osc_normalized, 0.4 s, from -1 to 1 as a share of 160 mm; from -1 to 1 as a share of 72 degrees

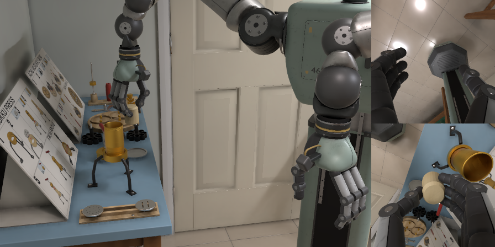R 302 -538 206, 3 -1 -100, 94 -35 4, 25, tips 0 -23 145, 23 17 147, 0 20 147, -23 17 146. L 511 54 175, 0 0 -100, -38 -92 0, 88, tips 0 54 145, 23 -52 147, 0 -52 147, -23 -52 147. Base. Camera 1260 175 620, -81 -45 -36, -48 88 -1

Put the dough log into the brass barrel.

[0.306, 0.109, 0.258, 0.002, 0.000, 0.080, 0.66, 0.000, 0.000, 0.000, 0.000, 0.000, 0.000, 0.000, 0.000, 0.000, 0.000, 0.000, 0.000, 0.001, 0.001, -0.001, 0.000, 0.000, 0.000, -0.41, 0.000, 0.000, 0.000, 0.000, 0.000, 0.000, 0.000, 0.000, 0.000, 0.000, 0.000, 0.000, 0.000, 0.000, 0.000]
